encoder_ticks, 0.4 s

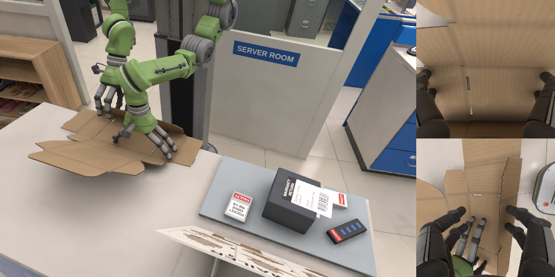R joints -35 -29 52 95 126 119 -9, 432 -23 67, 42 0 -91, -91 0 -42, 71, tips 18 -43 147, 18 45 147, -18 45 146, -18 -43 147. L joints -11 -13 58 58 134 128 -125, 486 118 0, 1 1 -100, 0 -100 -1, 126, tips 19 96 131, 18 -96 132, -18 -97 132, -18 97 132. Torso joints 749. Base. Camera 954 467 573, -70 -21 -68, -33 94 6
1649,1714,2636,3130,3480,3400,1941,71,18,-43,147,18,45,147,-18,45,146,-18,-43,147,1920,1898,2713,2703,3569,3507,630,126,19,96,131,18,-96,132,-18,-97,132,-18,97,132,749,0,0,2048

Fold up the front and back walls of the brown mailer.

1669,1747,2607,3102,3510,3360,1952,66,18,-44,147,18,39,146,-18,37,146,-18,-43,147,1913,1901,2701,2697,3566,3495,636,126,19,95,132,18,-97,133,-18,-95,133,-18,94,134,748,0,0,2048
